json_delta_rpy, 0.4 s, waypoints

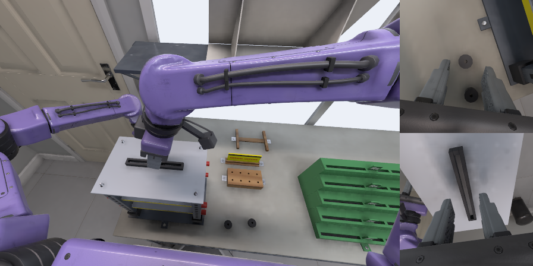R 306 129 325, 0 30 -95, -100 -1 0, 38. L 480 222 79, -21 -38 -90, -88 48 0, 47. Base. Head 6 52. Camera 125 8 653, 62 6 -78, 10 -99 0

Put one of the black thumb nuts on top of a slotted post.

{"right": {"position": {"x": -0.1, "y": 0.1, "z": 0.0}}, "left": {"position": {"x": -7.8, "y": -13.5, "z": -59.8}, "rotation": {"roll": -0.1, "pitch": -0.4, "yaw": 0.5}}, "base": {"forward": 0.1, "left": 0.0, "turn_left": 0.0}}
